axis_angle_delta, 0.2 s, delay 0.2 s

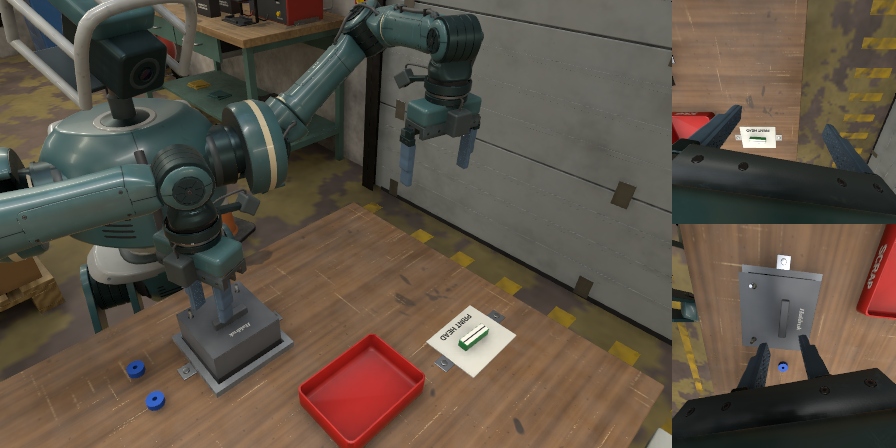R 361 22 114, 0 -1 -100, 85 53 -1, 40. L 332 430 209, 0 0 -100, 0 100 0, 110. Base. Camera 843 -44 586, -71 39 -59, 49 87 0

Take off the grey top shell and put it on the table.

right position: -0.8 2.3 -0.8; rotation: 0.03 -0.02 -1.00 19.6
left position: 0.0 0.0 0.0
